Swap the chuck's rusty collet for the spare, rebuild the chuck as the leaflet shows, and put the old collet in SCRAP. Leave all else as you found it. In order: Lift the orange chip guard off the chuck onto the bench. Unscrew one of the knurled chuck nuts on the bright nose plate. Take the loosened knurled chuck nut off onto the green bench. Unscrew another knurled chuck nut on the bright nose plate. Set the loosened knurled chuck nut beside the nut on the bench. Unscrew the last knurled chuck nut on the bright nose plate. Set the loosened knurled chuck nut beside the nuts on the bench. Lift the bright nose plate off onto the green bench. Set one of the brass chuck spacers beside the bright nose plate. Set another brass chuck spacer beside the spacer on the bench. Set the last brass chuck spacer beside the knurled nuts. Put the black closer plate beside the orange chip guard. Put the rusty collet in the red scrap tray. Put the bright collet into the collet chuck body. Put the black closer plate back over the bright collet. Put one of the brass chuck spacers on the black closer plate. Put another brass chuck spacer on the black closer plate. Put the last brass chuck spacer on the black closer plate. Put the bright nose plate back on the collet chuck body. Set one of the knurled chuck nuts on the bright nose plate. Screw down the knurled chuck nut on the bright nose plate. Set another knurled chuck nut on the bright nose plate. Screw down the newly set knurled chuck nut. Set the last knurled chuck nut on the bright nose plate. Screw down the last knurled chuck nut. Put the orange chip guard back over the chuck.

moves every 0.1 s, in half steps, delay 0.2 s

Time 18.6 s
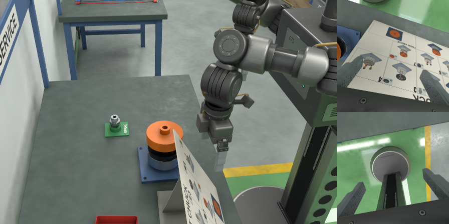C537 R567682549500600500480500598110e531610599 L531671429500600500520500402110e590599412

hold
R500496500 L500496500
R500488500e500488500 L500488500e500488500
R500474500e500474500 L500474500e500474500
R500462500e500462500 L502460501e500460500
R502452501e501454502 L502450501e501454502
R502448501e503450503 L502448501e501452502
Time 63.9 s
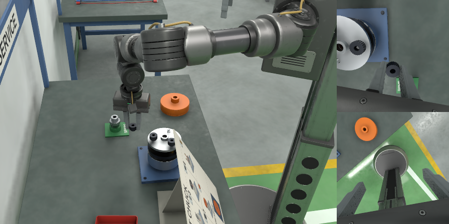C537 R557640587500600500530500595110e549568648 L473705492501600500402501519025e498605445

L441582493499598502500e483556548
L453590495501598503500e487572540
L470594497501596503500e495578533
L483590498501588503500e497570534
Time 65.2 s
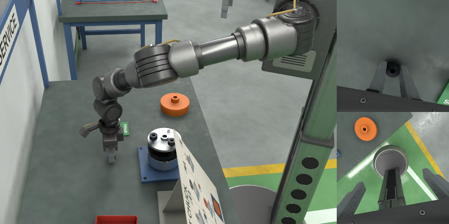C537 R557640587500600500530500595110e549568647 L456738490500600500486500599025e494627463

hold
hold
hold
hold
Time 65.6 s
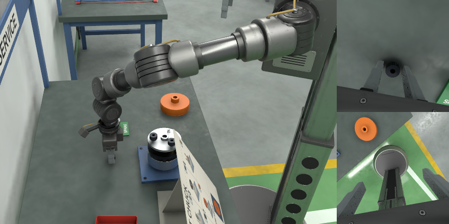C537 R557640587500600500530500595110e549568647 L456738490500600500486500599036e494627463

L502488501500506500500
L502464501500512500500
L502444501500534500500e500464478
L503436499500562500500
L507436499500584500500e503454475
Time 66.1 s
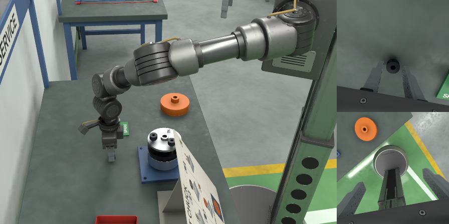C537 R557640587500600500530500595110e549568648 L456733490500600500491500600036e493625462

L512438499500592500500e505450476
L519442498500594500500e505458471
L524442496500594500500e508460466
L530444497500594500500
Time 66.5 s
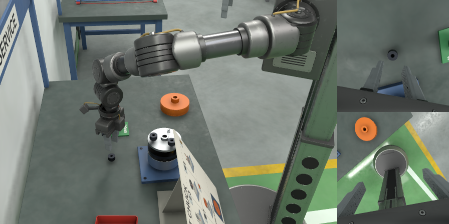C537 R557640587500600500530500595110e549568648 L457721490500600500547500588036e494616457

L536450495500594500500e513466464
L543456494499594497500e514470462
L548460492499594497500e515470465
L553468492499594497500e516478468
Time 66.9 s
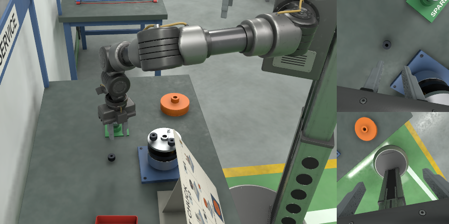C537 R557640587500600500530500595110e549568648 L464710489499600500591501542036e496608450

L557474492500594500500e519486460
L559478493500594500500
L560482491500594500500
L562488492501594498500
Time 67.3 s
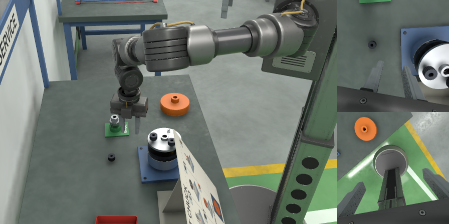C537 R557640587500600500530500595110e549568648 L475704487499600500597501477036e499603442

L562490492499592497500
L557494492498588499500e514506471
L547504494500578500500
L533508496501556498500
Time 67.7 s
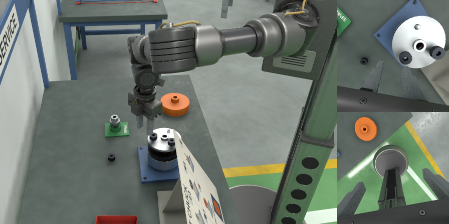C537 R557640587500600500530500595110e549568648 L485701486499600500570501429036e503601437

L516506499501528498500
L504500500500508500500
hold
hold
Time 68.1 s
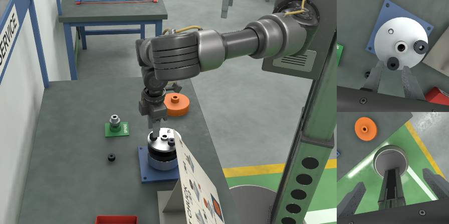C537 R557640587500600500530500595110e549568647 L492702485500600501536501407036e504603433

L500510500498472499500
L500520500498448499500
L500526500500456500500
L500524500500480500464
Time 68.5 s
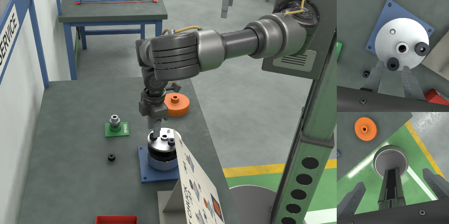C537 R557640587500600500530500595110e549568647 L492703485500600500541500409036e504603434

L501514498
hold
hold
hold
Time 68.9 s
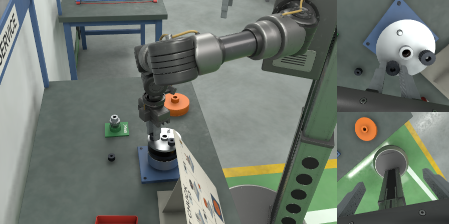C537 R557640587500600500530500595110e549568647 L492707485500600500558500419025e504606434

hold
L500500500502482501500
L500500500502460501500
L500500500500422500500e500498500
L500500500500394500500
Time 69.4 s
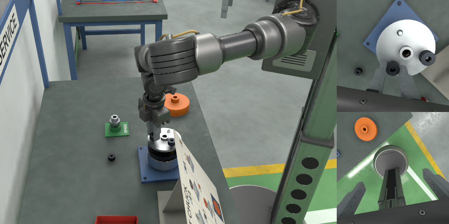C537 R557640587500600500530500595110e549568647 L492707485500600500561500420025e504606434

L500500500500378500500
L500500500500372500500
L500500500500372500500
Re501500498 L500500500500372500500e501504498
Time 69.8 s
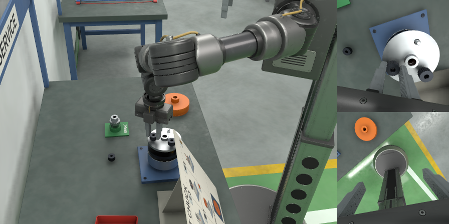C537 R557640587500600500530500595110e549568648 L492707485500600500596500472024e504607434

L500500500500374500500
L502500501500374500500
L502500501500376500500
Re500500500 L502500501500376500500e501504498
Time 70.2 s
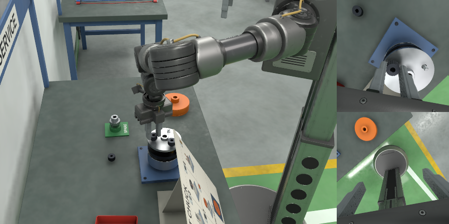C537 R557640587500600500530500595110e549568647 L492707485500600500582500557024e504609433

L502500501500374500500
L502500501500374500500
L502500501500374500500
L502500501500376500500e501506498
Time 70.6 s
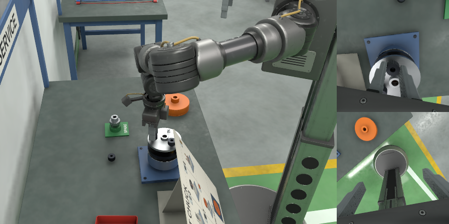C537 R557640587500600500530500595110e549568648 L492707485500600500510500599024e504610433

L502500501500374500500
L502500501500374500500
L502500501500374500500e501506498
L502500501500374500500
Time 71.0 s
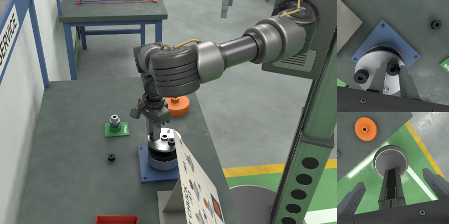C537 R557640587500600500530500595110e549568647 L492707485500600500439500579024e505612432

L502500501500374500500
L502500501500376500500e501504498
L502500501500374500500
L502500501500374500500
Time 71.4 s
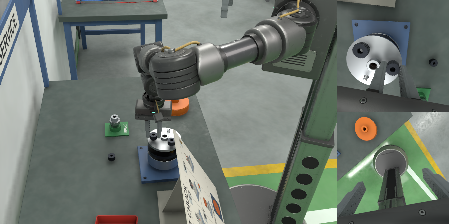C537 R557640587500600500530500595110e549568647 L492707485500600500400500494024e505613431

L500500500500374500500e500502500
L500500500500384500515
L500500500500426500509
L500500500500480500500
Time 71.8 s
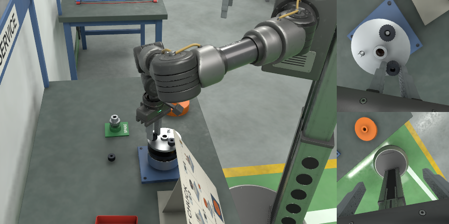C537 R557640587500600500530500595110e549568648 L492707485500600500432500427024e506614431

L500500500500546500500
L500500500500596500500
L502500501500624500500
L502500501500628500500e495490506
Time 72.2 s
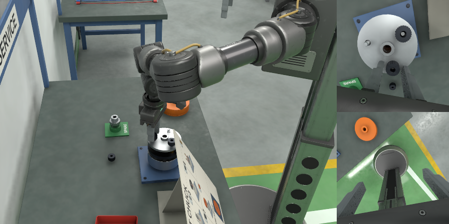C537 R557640587500600500530500595110e549568648 L492707485500600500465500406033e506614431

L500500500500628500500
L499498502500628500500
L500498500500628500500
L500500500500630500500e496490505
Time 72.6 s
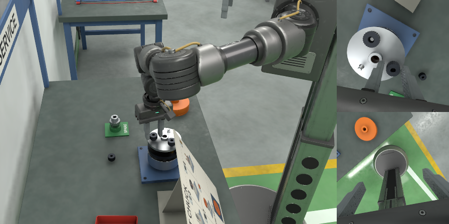C537 R557640587500600500530500595110e549569648 L492707485500600500407500463033e505613432

L500502500500630500500
L500500500500630500500
L500500500502628501500
L500498500502628501500e500492500
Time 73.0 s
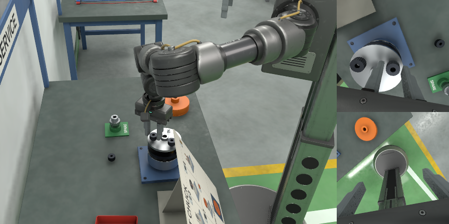C537 R557640587500600500530500595110e549568648 L492707485500600500419500558033e505612432

L500500500500628500500
L500500500499630502500
L500502500500628500500e497494505
L500500500500630500500
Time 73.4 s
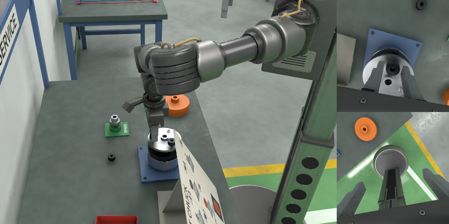C537 R557640587500600500530500595110e549568648 L492707485500600500494500600033e505610432

L499498502500628500500
L502500501500630500500e498490499
L500500500500628500500
L500500500500630500500
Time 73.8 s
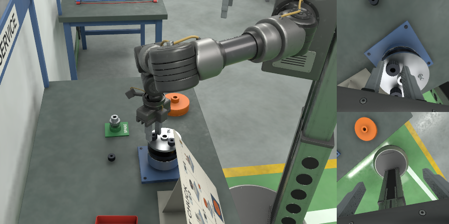C537 R557640587500600500530500595110e549568648 L492707485500600500574500567033e504610433

L500500500500628500500e499492502
L500498500501628498500
L500498500500628500500
L502500501500620500484e497490505
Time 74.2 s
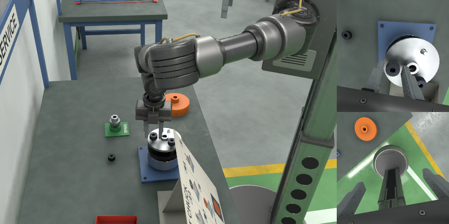C537 R557640587500600500530500595110e549568647 L492707485500600500600500496033e504608434

L502500501500580500500
L500500500500524500500
L500500500500454500500
L500500500500402500500
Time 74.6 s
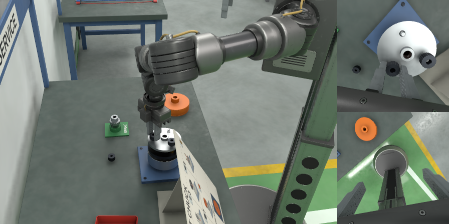C537 R557640587500600500530500595110e549568648 L492707485500600500564500423025e504606434

L500500500500376500500
L500500500500372500500e502506496
L500500500500370500500
L500500500500370500500
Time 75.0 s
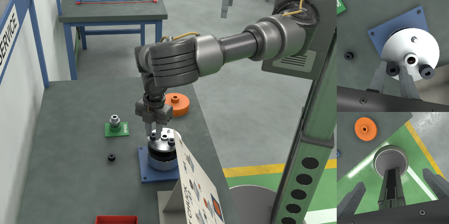C537 R557640587500600500530500595110e549568648 L492707485500600500592500462024e504608434

L500500500500370500500e504506495
L500500500500370500500
L502500501500372500500
Re500500500 L502500501500372500500e502504496
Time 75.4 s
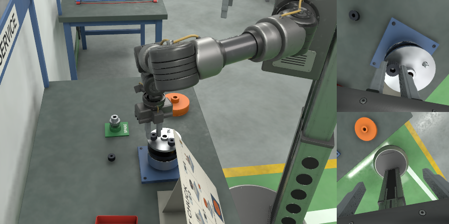C537 R557640587500600500530500595110e549568648 L492707485500600500588500548024e504609433

L502500501500372500500
L502500501500372500500
L502500501500370500500e503508495
L502500501500372500500
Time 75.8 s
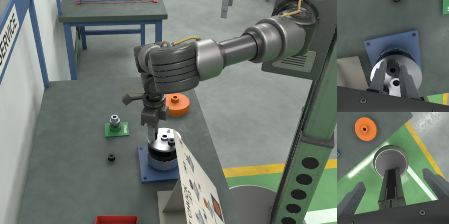C537 R557640587500600500530500595110e549568648 L492707485500600500518500598024e504610433

L502500501500370500500e502504496
L502500501500370500500
L502500501500370500500
L502500501500372500500e501506498
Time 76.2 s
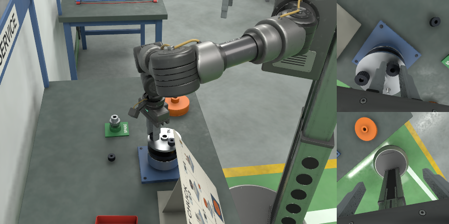C537 R557640587500600500530500595110e549568647 L492707485500600500435500576024e505612432

L501500503500372500500
L501500503500370500500
L501500503500370500500e501504498
L501500503500370500500
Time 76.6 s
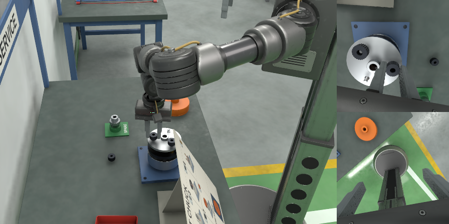C537 R557640587500600500530500595110e549568647 L492707485500600500400500497024e505613432

L499500502500372500500
L499500502500380500500
L499500502499420502500
L499500502499466502500
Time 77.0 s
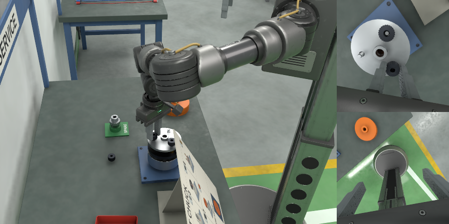C537 R557640587500600500530500595110e549568648 L492707485501600500439500421024e505614431

hold
hold
hold
L499500502500502500514
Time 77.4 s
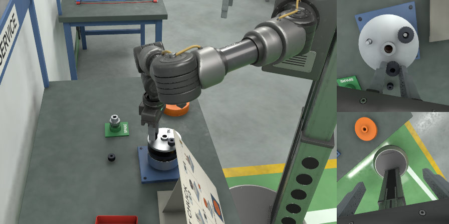C537 R557640587500600500530500595110e549568648 L492707485500600500471500404024e506615431

L499500502500512500508e498494504
L499500502500554500500
L499500502500598500500
L501502498500622500500e498492499
L501500498500628500500
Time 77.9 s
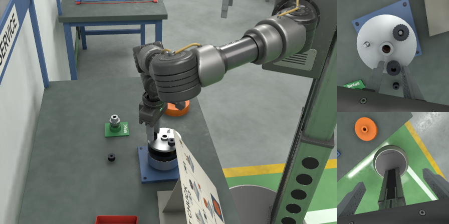C537 R557640587500600500530500595110e548568647 L492707485500600500449500414032e505614431

L501498498500630500500
L502496501500628500500
Re496500498 L500500500500630500500e498490504
L500502500500628500500
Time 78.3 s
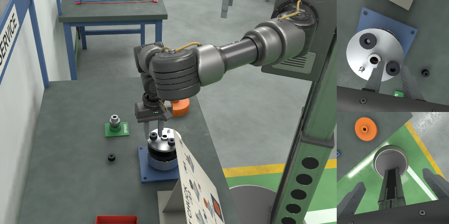C537 R557640587500600500530500595110e550568648 L492707485500600500401500484032e505613432

L500500500500630500500
L502500501500630500500e496492503
L502500501500628500500
L500500500500628500500
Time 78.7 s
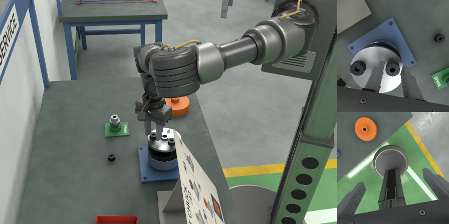C537 R557640587500600500530500595110e549568648 L492707485500600500425500567032e505612432

L500500500500630500500
L500500500500630500500e497492501
L500500500500630500500
L500500500502628501500e499486502
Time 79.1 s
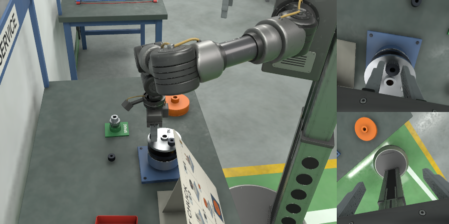C537 R557640587500600500530500595110e549568648 L492707485500600500505500600032e505611433

L500500500502628501500
L501498498500628500500
L500498500500628500500
L500500500500628500500
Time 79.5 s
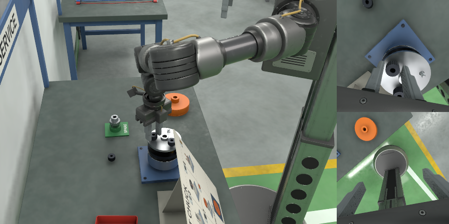C537 R557640587500600500530500595110e549568647 L492707485500600500581500559032e504609433

L500500500500628500500e497488505
L500500500500628500500
L502500501500630500500
L502500501500622500485
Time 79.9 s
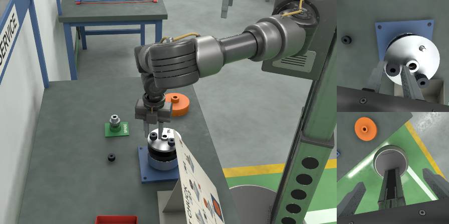C537 R557640587500600500530500595110e549568647 L492707485500600500597500475032e504608434

L500500500500578500500
L500500500500522500500
L500500500500454500500e499496502
L500500500500404500500
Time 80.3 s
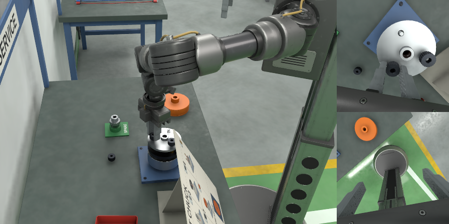C537 R557640587500600500530500595110e549568648 L492707485500600500561500421025e504607434

L500500500500376500500
L500500500500372500500
L500500500500372500500
L500500500500370500500e502506496
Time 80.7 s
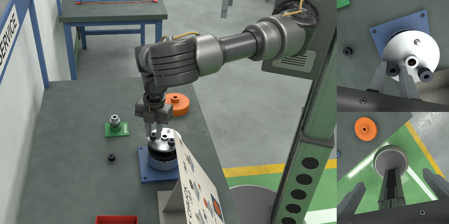C537 R557640587500600500530500595110e549568648 L492707485500600500596500472024e504607434

L500500500500370500500
L500500500500370500500
Re501500498 L502500501500372500500e502504496
L502500501500372500500
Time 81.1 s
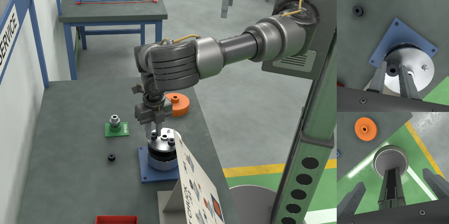C537 R557640587500600500530500595110e549568648 L492707485500600500582500557024e504609433

L502500501500370500500
L502500501500370500500e503508495
L502500501500370500500
Re500500500 L502500501500370500500e501504498
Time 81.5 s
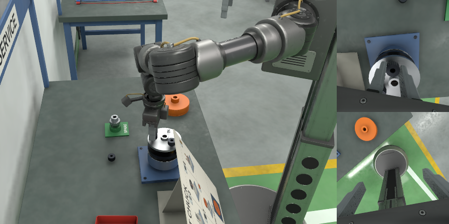C537 R557640587500600500530500595110e549568647 L492707485500600500507500600024e504610433

L502500501500372500500
L502500501500372500500
L502500501500370500500e502506496
L502500501500372500500
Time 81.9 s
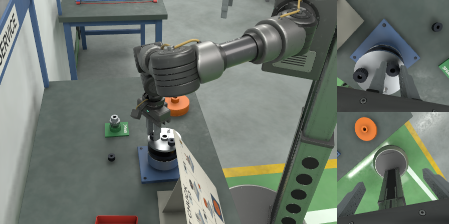C537 R557640587500600500530500595110e549568647 L492707485500600500435500576024e505612432

L501500503500372500500
L501500503500372500500e501504498
L501500503500370500500
L501500503500370500500
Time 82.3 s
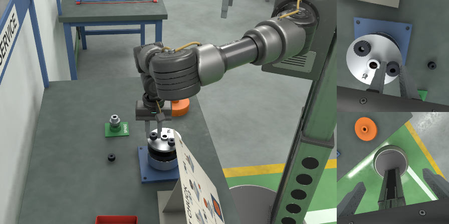C537 R557640587500600500530500595110e549568648 L492707485500600500401500487024e505613432

L499500502500372500500
L499500502500378500514e500502500
L499500502500422500509
L499500502500478500500
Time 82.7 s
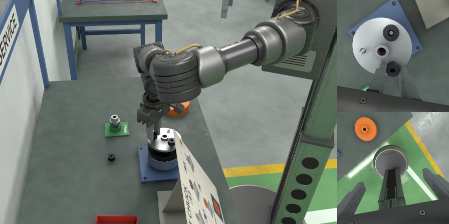C537 R557640587500600500530500595110e549568647 L492707485500600500439500421024e506615431

L500500500500546500500
L501500498500596500500
L501500498500622500500
L500500500500628500500e499494502
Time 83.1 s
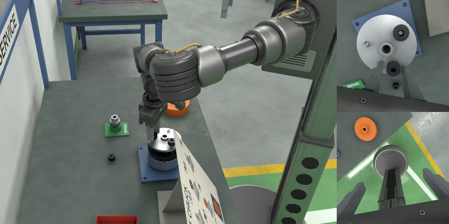C537 R557640587500600500530500595110e549568648 L492707485500600500450500413033e506614431

L500500500500630500500
L500500500500630500500e495486506
L502502501500630500500
L500498500500628500500
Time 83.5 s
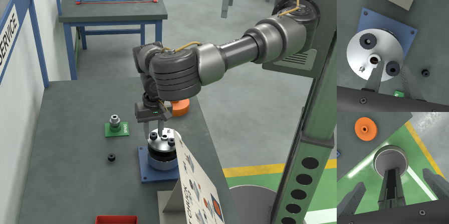C537 R557640587500600500530500595110e548568647 L492707485501600500401501484033e505613431

L499496502502628501500
L500500500502628501500e499492502
L500500500500630500500
L500500500499630502500
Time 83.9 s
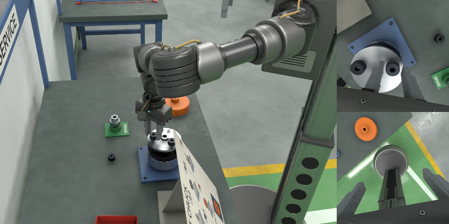C537 R557640587500600500530500595110e549568648 L492707485500600500425500566033e505612432

L500500500500630500500
L500500500500630500500e498490499
L500500500500628500500
L502500501500628500500
